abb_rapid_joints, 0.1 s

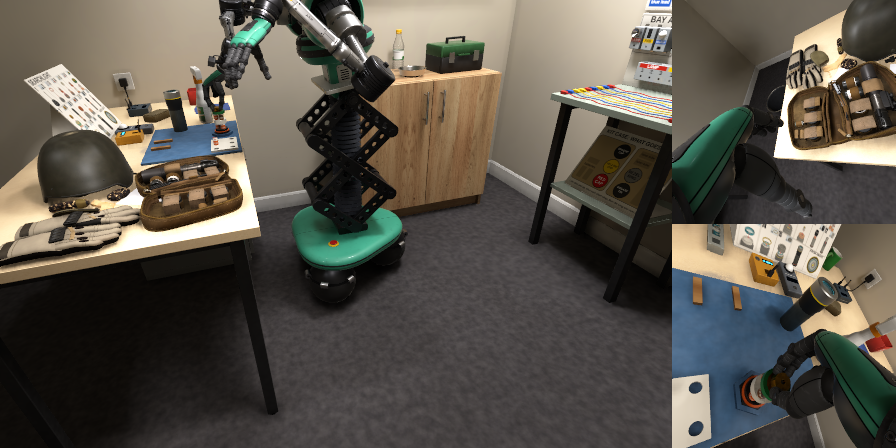R joints 105 14 -110 106 63 -94 131, 459 -4 867, 0 1 -100, 80 -60 -1, 17, tips 16 31 124, 24 61 126, 7 65 125, -9 40 60, -21 40 54. L joints -12 54 56 133 54 -106 33, 346 478 1032, 0 1 -100, -85 -53 -1, 96, tips 15 12 123, 21 -106 124, 4 -106 125, -12 -107 122, -28 -104 102. Torso joints 231. Base. Camera 388 1541 1207, -19 -84 -51, -97 25 -5
T_ROB_R: MoveAbsJ [104.7,13.9,-110.1,105.7,62.8,-94.0,131.4], vmax, fine, tool0;
T_ROB_R: g_MoveTo 16.9;
T_ROB_R: Set_thumb [15.9,31.0,124.0];
T_ROB_R: Set_index [24.0,60.7,125.5];
T_ROB_R: Set_middle [6.6,65.1,124.7];
T_ROB_R: Set_ring [-9.4,39.8,60.2];
T_ROB_R: Set_little [-21.0,39.6,54.5];
T_ROB_L: MoveAbsJ [-12.1,53.9,56.4,133.4,53.8,-105.7,33.2], vmax, fine, tool0;
T_ROB_L: g_MoveTo 96.0;
T_ROB_L: Set_thumb [15.1,12.0,123.1];
T_ROB_L: Set_index [21.1,-105.7,124.2];
T_ROB_L: Set_middle [4.0,-106.2,125.3];
T_ROB_L: Set_ring [-12.5,-106.9,121.5];
T_ROB_L: Set_little [-28.1,-104.4,102.2];
Set_torso [230.5];
Set_base [0.0,0.0,0.0];

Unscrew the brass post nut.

T_ROB_R: MoveAbsJ [108.7,23.2,-114.5,116.4,52.4,-76.9,111.1], vmax, fine, tool0;
T_ROB_R: g_MoveTo 2.2;
T_ROB_R: Set_thumb [15.8,41.3,120.8];
T_ROB_R: Set_index [23.1,55.2,124.1];
T_ROB_R: Set_middle [6.5,59.4,122.7];
T_ROB_R: Set_ring [-9.5,40.0,58.9];
T_ROB_R: Set_little [-20.8,39.7,53.2];
T_ROB_L: MoveAbsJ [-12.2,53.9,56.4,133.5,53.8,-105.7,33.2], vmax, fine, tool0;
Set_base [0.1,0.0,0.0];
